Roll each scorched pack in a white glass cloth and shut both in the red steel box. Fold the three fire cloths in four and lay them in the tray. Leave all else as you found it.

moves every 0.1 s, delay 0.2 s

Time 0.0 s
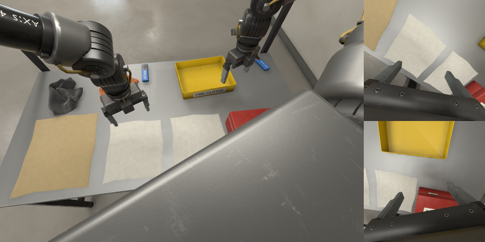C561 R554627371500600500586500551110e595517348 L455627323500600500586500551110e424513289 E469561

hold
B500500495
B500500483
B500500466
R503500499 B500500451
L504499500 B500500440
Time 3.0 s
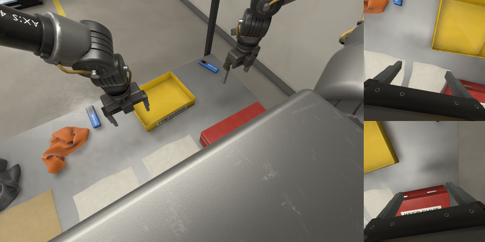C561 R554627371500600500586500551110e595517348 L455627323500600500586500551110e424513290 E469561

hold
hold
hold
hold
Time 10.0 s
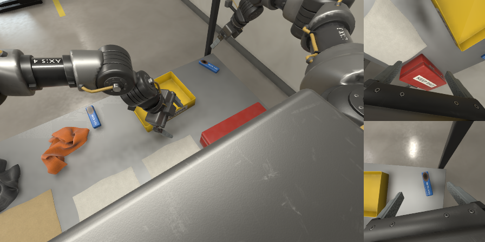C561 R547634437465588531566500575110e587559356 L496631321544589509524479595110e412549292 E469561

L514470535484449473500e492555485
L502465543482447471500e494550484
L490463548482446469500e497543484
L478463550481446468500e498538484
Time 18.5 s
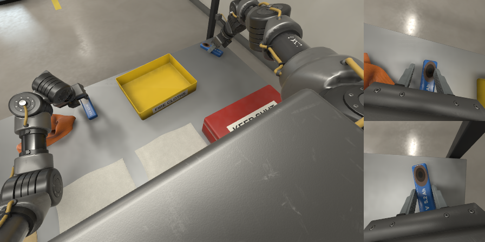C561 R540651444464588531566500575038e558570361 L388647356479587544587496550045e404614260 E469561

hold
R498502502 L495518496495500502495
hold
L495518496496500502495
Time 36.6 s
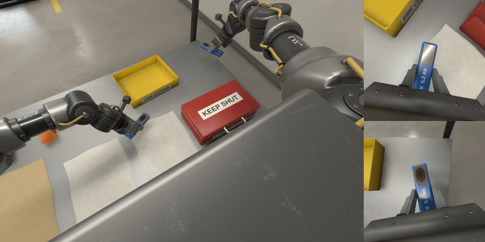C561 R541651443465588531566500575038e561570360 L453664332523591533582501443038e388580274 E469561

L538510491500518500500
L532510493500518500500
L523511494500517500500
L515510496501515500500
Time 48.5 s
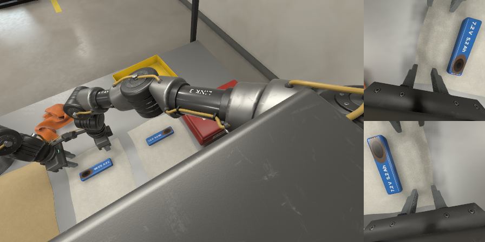C561 R414678314488599493449500586035e477584314 L383678297512599507551501414034e360571245 E469561

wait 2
R500499500e502501505 Le499498501
Re503503509 Le498500501
Re503505511 L501499500e497502499
Re503506510 Le496504497
Re503507511 Le496506497
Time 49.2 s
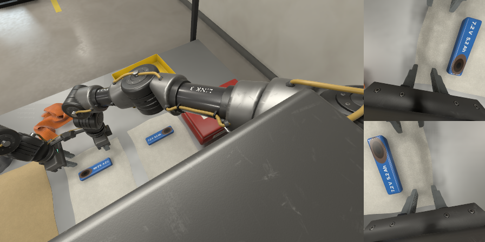C561 R414675314488599493449500586035e478581317 L383675297511599507551501414034e359568245 E469561

Re504509511 Le496507497
Re503510511 Le496507496
Re503510510 Le496507496
Re502510509 Le496508497
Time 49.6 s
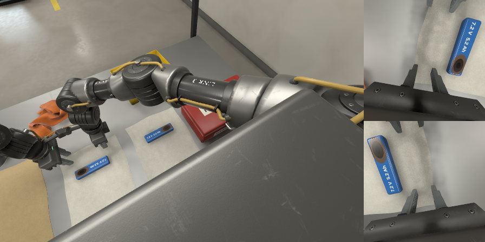C561 R414667314488599493449500586035e479577321 L383667297511599508551501414034e357563244 E469561

Re502509508 Le497508497
Re502509506 L500500500e497507497
R500500500e501507505 L500500500e498506498
R501501499500500500500e501506504 Le498505498
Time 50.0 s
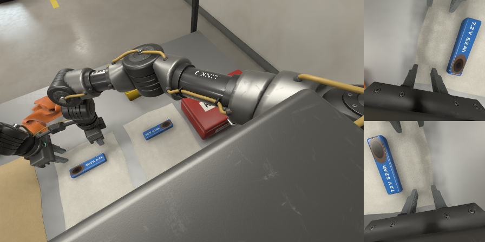C561 R414659315488599493449500586035e480573324 L383659297511599508551501414034e356558243 E469561

Re501504503
R500500500
hold
hold
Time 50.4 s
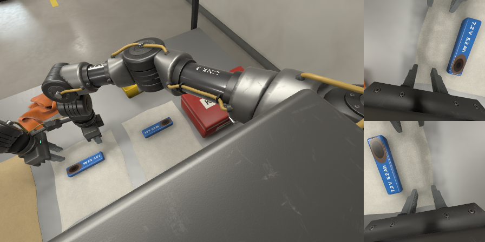C561 R414655314488599493449500586035e480571326 L383655297512599507551501414034e355556242 E469561

hold
L500502500
R500502500 L500503500
R501504500 L500504500
R501506499 L500505501
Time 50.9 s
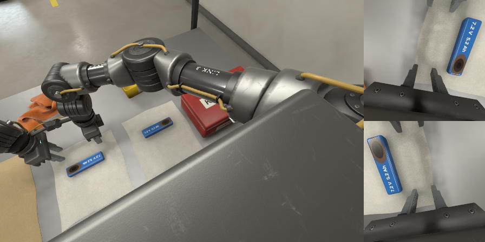C561 R414656314488599493449500586035e480571325 L383656297512599507551500414034e355556242 E469561

R501507499 L500506501500500499500
R500507499 L501507501
R500506500 L500507500
R500506499 L500507500
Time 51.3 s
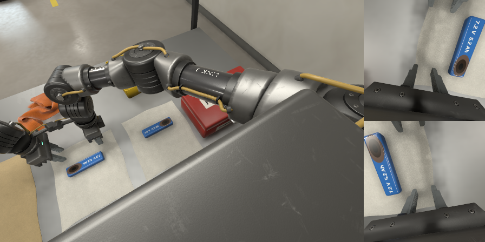C561 R415658314488599493449500586035e480573325 L383658297512599507551500414034e356558243 E469561

R501505500 L500505500
L500503500
R501503500 L500503500
hold
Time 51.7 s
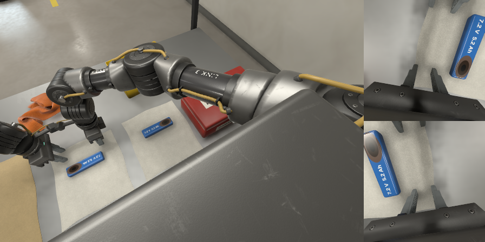C561 R414660314488599493449500586035e480574325 L383660297512599508551500414034e356559243 E469561

hold
R501503499500500500495 L501503499499499500496
R501503499500500500490 L501503498499499500492
R501503498 L502503498
R502503498499500500490 L501503497500500499496
R502503498 L501503496
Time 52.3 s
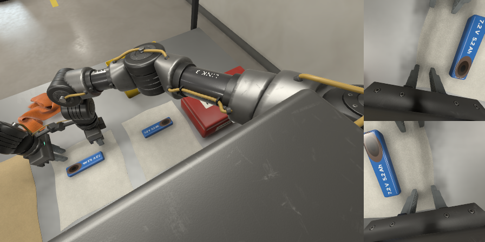C561 R414659314488599493449499586025e480574325 L383659297512599507552500414026e356559243 E469561

R502503498500500500496 L501503496499500500496
R502503498 L501503497499500500500
R502503498500500499496 L501503497499500500495
R502503498 L501503497
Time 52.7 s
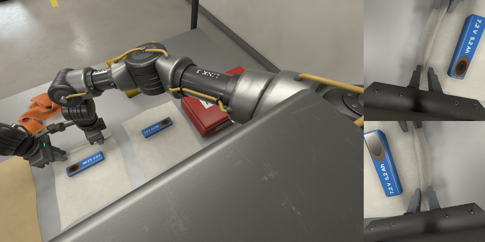C561 R415659313487599493449499586017e481574326 L384659296512599507552500414018e356559243 E469561

R502503497500500500493 L501503497500500500493
R502503496499500500493 L502503495500500500493
R503503496 L503503494500500499495
hold
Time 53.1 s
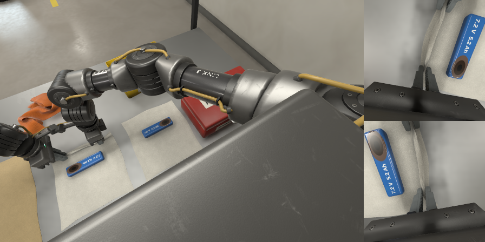C561 R416659312487599493449499586008e481575326 L384659295512599508552501414004e355559242 E469561

hold
L500503499499500500500
hold
hold
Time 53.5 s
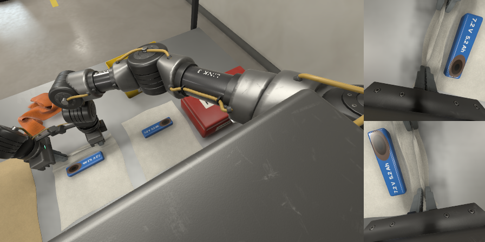C561 R416659311488599493449500586008e481575326 L385659294512599508552500414002e355559241 E469561

R501501500501500500500 L500501499500500500500
R501498500 L500499498
R501494499502500501500 L500494498502500501500
R501489499502500502500 L501489498503500502500
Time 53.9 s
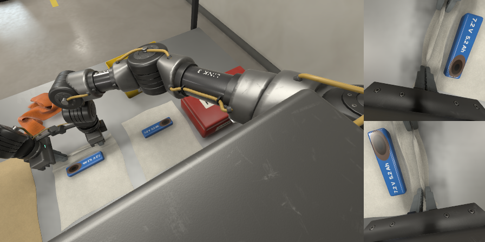C561 R416659311488599493449500586008e482575326 L385659294512599507552500414002e355559241 E469561

R502487498504500503500 L502486497504500502500
R502487497504500503500e503489508 L503487496504500503500
R503489495506500503500e502490506 L503488495505500503500
R504490494506500503500e499489504 L504489494506500504500
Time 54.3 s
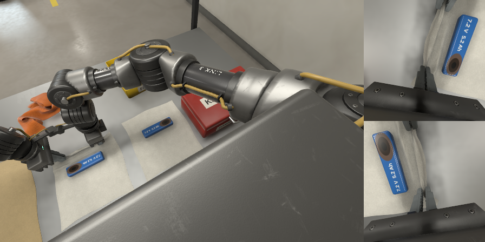C561 R417655310485599497449494586008e483572329 L386655293510599512551505414002e353557237 E469561

R505491492507500504500e499491503 L505490492507500504500
R505492491507500504500e499491502 L505491490507500504500
R505493491507500504500e498490501 L506492490508500504500
R505494491508500505500e497492499 L506493490508500505500
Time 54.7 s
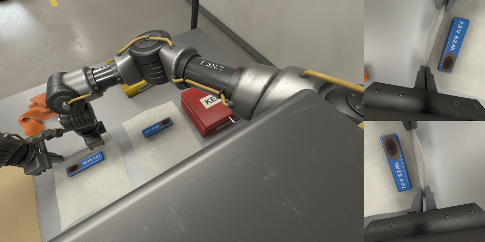C561 R419651308480598506449484585008e484568331 L387651290505598520551515415002e351555232 E469561

R506495491508500505500e496492498 L507495490508500505500
R506495490508500505500 L507495490508500505500
R506496490509500505500e492492493 L507497490509500505500
R505498491509500505500e490490491 L506498490509500506500
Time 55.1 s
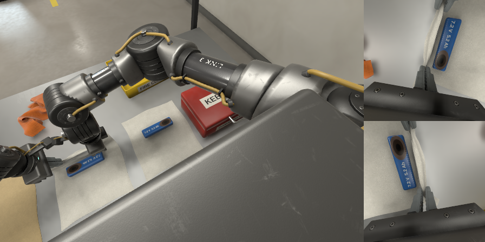C561 R420649305475596515451474583008e483566330 L389649287499596529550526417002e350555228 E469561

R505500491509500505500e488492487 L506501489509500506500
R506502491509500505500e489498487 L506503489509500505500
R506504491509500505500e488500484 L507505491509500505500
R506505491509500505500e487501482 L507505491509500505500
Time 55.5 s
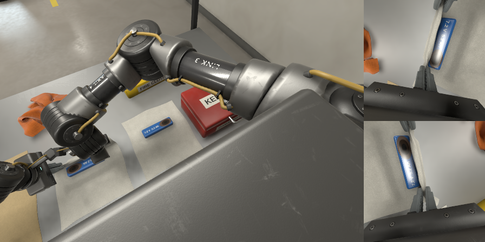C561 R423649301467590528453459578008e478563326 L392648282491591542547540422002e349560221 E469561

R505506492508500505500e487501480 L507506492509501505500
R504505493508500504500e489506482 L504506492508500505500
R503504495506500503500e493508486 L502505494506500504500
R502503496504500502500e497511491 L502503496504500502500
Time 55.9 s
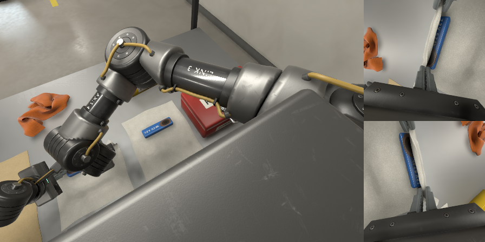C561 R424650297462585536456449574008e474563320 L394650279486585551544551426002e349566215 E469561

L502502498502500501500
hold
R501500500
hold
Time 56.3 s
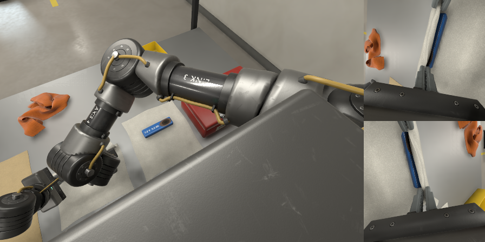C561 R425652296459581542458443570008e473566316 L395652277483581556542557430002e350573207 E469561

hold
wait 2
L500500501
hold
hold
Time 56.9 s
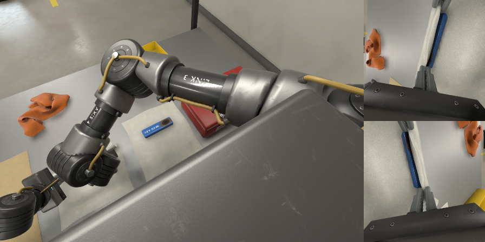C561 R425652296459581542458443570008e473566316 L395652277483581556542557430002e349573206 E469561

L501500500
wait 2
R500500500500500501500
hold
R501500499499500500500 L501500500499500499500
R502501498498500498500 L502501499498500499500
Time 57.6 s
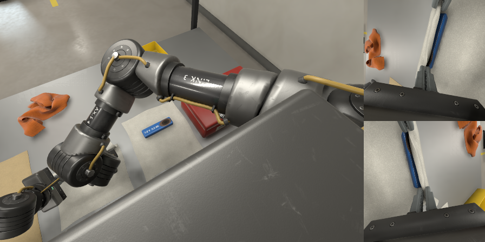C561 R425652296459581542458442570008e473566316 L395652278483581556542557430002e350573207 E469561

R503502496496500497500e502498504 L503501497496500497500
R504502495494500496500e502493506 L503502495494500497500
R504502494493500496500e502491507 L503502494493500496500
R504502494493500496500e502491507 L502502494493500496500
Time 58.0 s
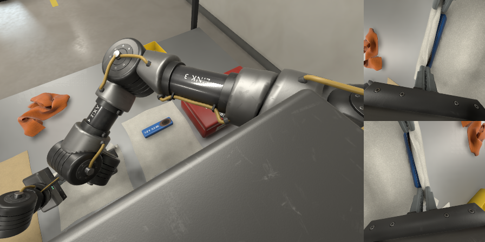C561 R426652295461584539457446572008e473567317 L396652277485584553544553428002e349572209 E469561

R503501495494500497500e502493505 L501502495494500497500
R502500496496500498500e502497504 L501501497496500498500
R501500498 L501501499497500499500
R500500500499500499500
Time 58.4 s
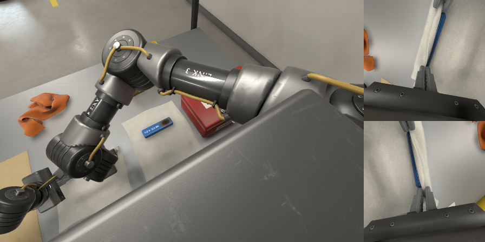C561 R427653293465588531454455577008e474563320 L397653275490589545546545423002e349566216 E469561

R500500500
hold
hold
R500500500500500500514 L500499499501500500518
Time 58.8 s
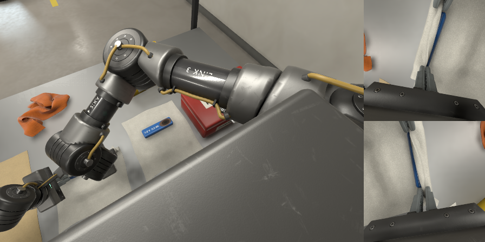C561 R427653293466589530454456577008e474563320 L397653275490589544546543423002e349566218 E469561

hold
L500500500500500500500
hold
hold
hold
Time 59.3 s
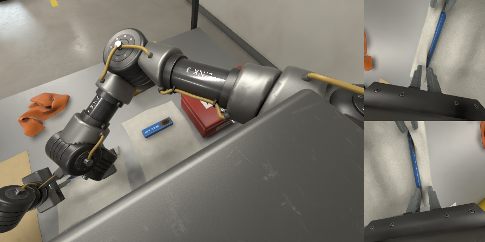C561 R427653293466589530454456577022e474563320 L397653275490589544546544423020e349566217 E469561

hold
hold
hold
R501500499499500500500 L502500499499500500500
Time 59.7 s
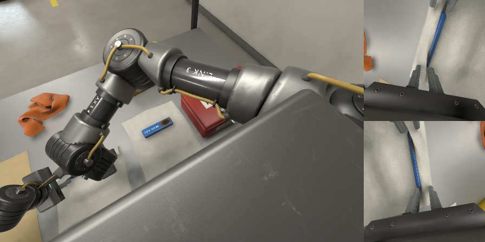C561 R427653293466589530454456577022e474563320 L397653275490589544546543423020e349566217 E469561

R502501497498500499500 L503501497498500499500
R504502495496500498500 L504502495496500497500e500494506
R505503493495500497500 L504503493495500496503e500492506
R505504491494500496500 L505503492494500496500e500493508
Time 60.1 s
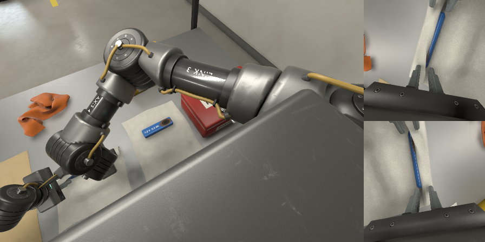C561 R428653292466590529454457578022e474563320 L397653274490590543546542422020e349566218 E469561

R506504490493500496503 L506504490493500496504
R506503490493500496500 L506503490493500496500
R506502490493500496500 L506502490493500496500
R506502491493500496500 L506501491493500496500
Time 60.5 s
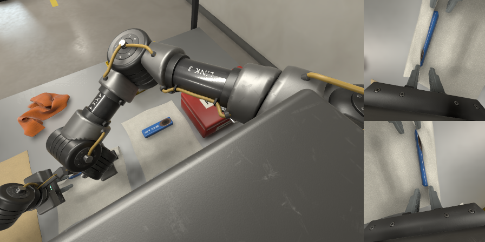C561 R430655288471594521452467581025e476565323 L399655271496594535549532419024e349563222 E469561

R506501492494500496500 L505501491494500497500
R504501493495500497500 L504501493495500498500
R503500495 L503501495497500498500
hold
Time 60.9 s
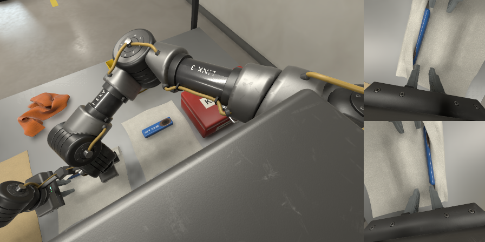C561 R432655285476596513450476583025e477566324 L401655267500596528550524417024e349562223 E469561

R501500499 L501500499
hold
hold
hold
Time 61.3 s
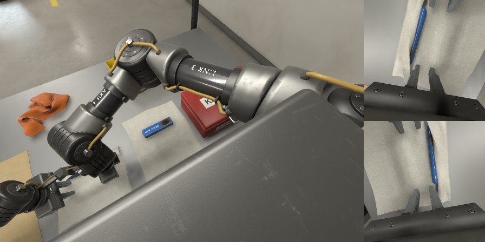C561 R433655284477597511450479584025e478566324 L402656266502597525550521416024e350561224 E469561

R502498497499500499500 L502498497499500500503
R505496493498500499503 L504496492498500499500
R509494486496500498500 L508494485496500498500
R512493480495500497500 L510493479495500497500
R514493476494500496500e497498496 L513493476494500497500
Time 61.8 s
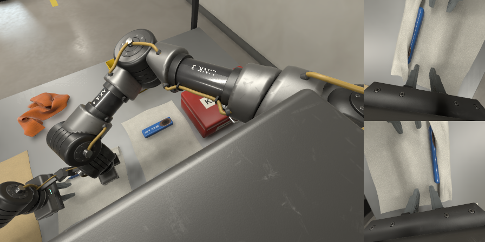C561 R434654281478597509450481585028e478566324 L403654263503597523551518416027e349560224 E469561

R515495474494500496500e495494495 L514495474494500496500
R515498474493500496500e496497495 L515498475493500496500
R516502474493500496500 L516502474493500496503
R515505476493500496500 L516505475493500496500
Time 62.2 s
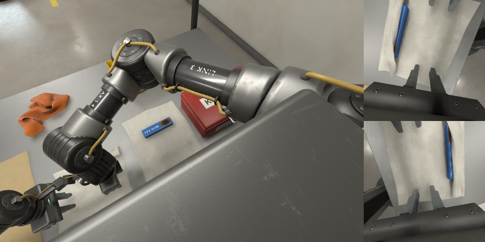C561 R440652272483599500449491586028e476565322 L409652253508599515552509415027e349559224 E469561

R515507477493500496500 L515507477493500496500
R511506482494500496500 L511506482494501496500
R507505488 L507505488
R503503494498500499500 L503503494498500499500
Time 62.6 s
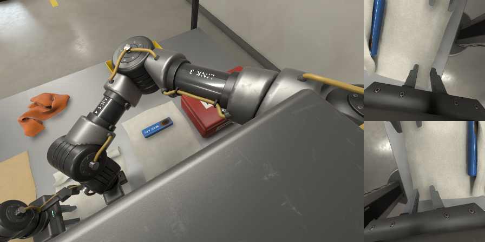C561 R445654263488599492449500586028e476568321 L414654245512599507552499414030e350562225 E469561

L501501498
hold
hold
R500501498501501500500 L499501500501501500500
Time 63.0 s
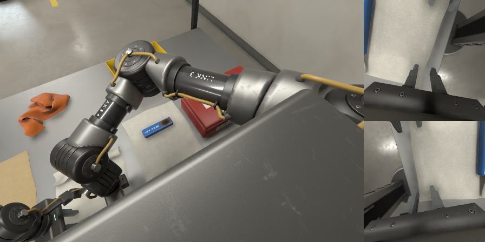C561 R446655261490599490449503586028e477571321 L415655243514599504551496414030e350563225 E469561

R499502496502502501500 L497502501502502501497
R497505493503504502500 L495505501503503502500
R496507492504505502500 L494507502504504502500
R497507494504505502500 L495507501504504502500
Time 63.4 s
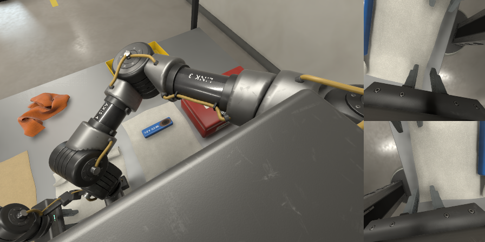C561 R445656260488599492451501587028e475571319 L414656243513599506549499413027e350564223 E469561

R499506496503504502500 L497507501503503502500
R500506499 L499506500
R500506500 L500505501e501502501
R500504501 L500503501
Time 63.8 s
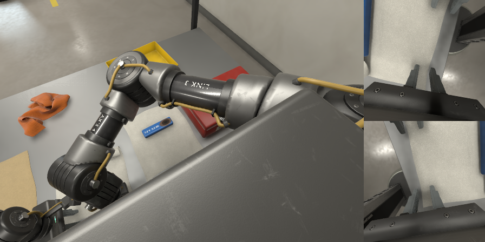C561 R445659258486599497456496590028e473573315 L413659244511599509546503411027e350566220 E469561

hold
L500503500
hold
hold
R500502501500500500496 L500503501500500500497
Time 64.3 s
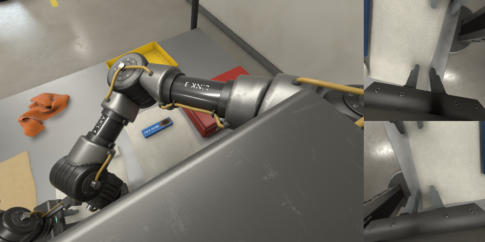C561 R444660258485599497456496590028e473573315 L412660244511599509545503411027e349566220 E469561

R500502502500500500492 L500503502500500500493
R499502503 L499503503
R499502504501500500490 L499503503500500499497
R499502503
R499502503500500500497 L499503502500500500497
